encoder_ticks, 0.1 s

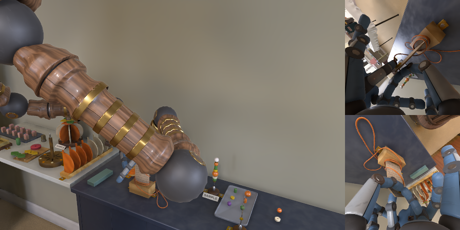R joints 75 54 -107 112 69 -64 -54, 579 -179 156, 13 51 -85, -7 86 50, 0, tips 0 -10 161, 130 0 169, 0 9 160, -134 0 168. L joints 23 39 -74 79 83 -65 -54, 611 -185 158, -19 -76 -62, -5 64 -76, 0, tips 0 7 164, 119 0 175, 0 -8 165, -119 0 176. Torso joints 521. Base. Camera -229 -818 746, 80 49 -35, 53 -85 3
2900,2665,831,3318,2838,1322,1431,0,0,-10,161,130,0,169,0,9,160,-134,0,168,2313,2493,1205,2952,2992,1307,1430,0,0,7,164,119,0,175,0,-8,165,-119,0,176,521,0,0,2048

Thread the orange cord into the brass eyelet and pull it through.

2903,2668,832,3321,2841,1320,1430,23,0,-21,163,144,0,158,0,21,163,-146,0,158,2311,2495,1207,2947,2994,1307,1428,0,0,-1,158,116,0,177,0,4,157,-115,0,178,521,0,0,2048
